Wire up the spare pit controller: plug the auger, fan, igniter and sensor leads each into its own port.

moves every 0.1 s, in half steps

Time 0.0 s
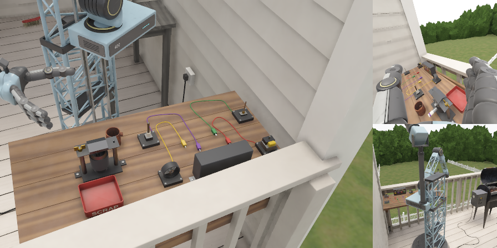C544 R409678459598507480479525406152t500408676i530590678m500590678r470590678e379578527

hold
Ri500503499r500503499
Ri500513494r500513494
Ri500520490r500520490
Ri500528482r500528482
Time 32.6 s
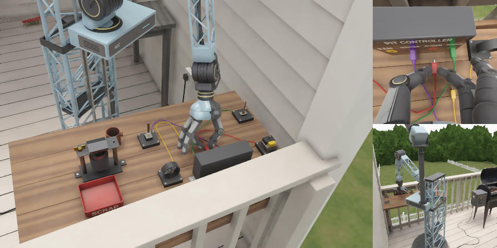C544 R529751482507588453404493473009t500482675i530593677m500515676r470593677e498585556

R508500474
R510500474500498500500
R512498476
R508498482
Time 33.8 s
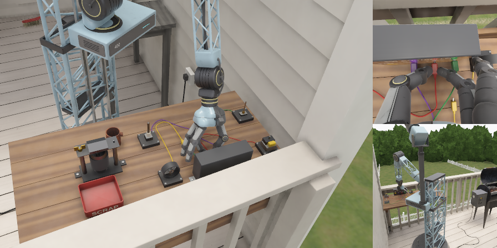C544 R532752474508588453404493472008t500483674i530594677m500515676r470594677e503589557

R506506474t500529485m500457474e494508478
Rt500529484m500458474e489504472
R504504486
R500502492t500529485
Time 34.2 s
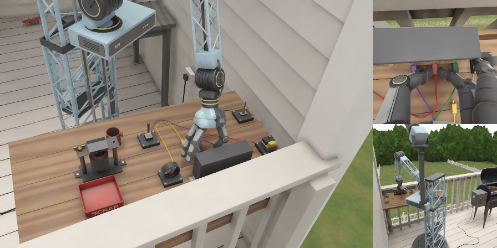C544 R533752473508588453404493472008t500484674i530594677m500515675r470594677e501589554

R498500498
R496498502
R496498502
hold
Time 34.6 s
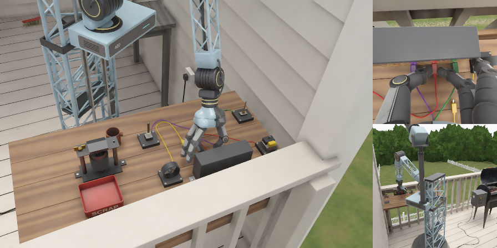C544 R532752474508588453404493472008t500483674i530594677m500514676r470594677e501588554

hold
Rt500519492m500473487
Rt500503499m500495499
R498498500t500499500m500500501
Rm500500499
Rt500500499m500500499
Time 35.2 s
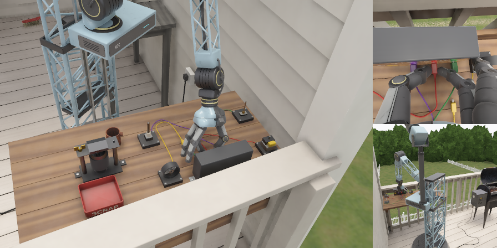C544 R532751474508588453404493472012t500481675i530594677m500516677r470594677e501588554

Rt500500499m500501499
Rt500498499m500502499
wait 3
Rt500498501i500511494m500502502r500511494
Rt500497501i500519490m500503502r500517491
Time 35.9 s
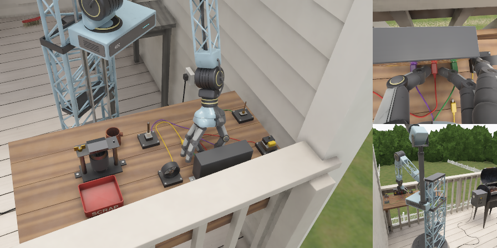C544 R532751474508588453404493472017t500479674i530596676m500519676r470596676e501588554

Ri500524485m500503502r500520488
Rm500503501r500516489
R500496500t500498501i500507494r500514489
R500490504i500506495r500511492
